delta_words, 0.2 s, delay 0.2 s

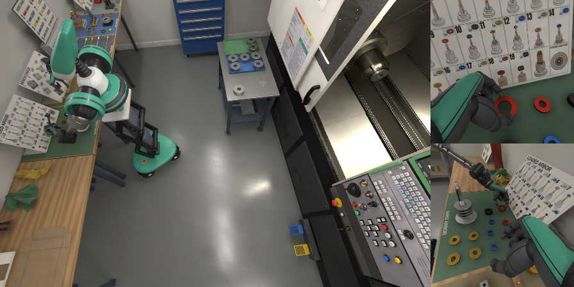R -1321 1165 1085, 45 86 -24, -47 0 -88, 28, tips 15 17 124, 15 77 125, 6 44 74, -10 40 66, -21 39 59. L -1398 1316 777, -11 87 48, 97 0 22, 22, tips 15 -21 124, 15 -71 125, 6 -44 66, -10 -42 59, -22 -41 53. Base. Camera 1361, -2 90 43, 100 2 0

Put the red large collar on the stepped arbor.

R right 1 tipaway 0 close 1t500500500i500500500m500500500r500500500l500501500 L right 41 up 90 near 1 tipaway 0 close 15t501484497i502515497m500499497r500499497l500500499 B500500500
